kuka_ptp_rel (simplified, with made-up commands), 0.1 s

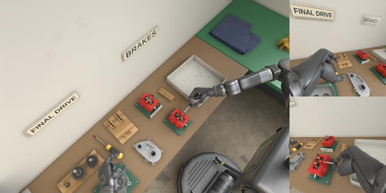R joints 71 62 -79 127 -137 38 -81, 452 -92 917, 3 72 -69, 100 -4 0, 1, tips 16 35 124, 16 58 126, 6 44 66, -10 41 58, -21 41 53. L joints 45 82 -33 91 127 -52 3, 495 386 1016, 5 -71 -71, -99 5 -12, 31, tips 15 -15 125, 15 -78 125, 7 -43 74, -10 -40 66, -21 -39 59. Torso joints 246. Base. Camera 310 411 1904, 32 -33 -89, -73 -69 -1

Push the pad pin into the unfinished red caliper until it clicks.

R: GRIP(0.4)
L: GRIP(30.4)
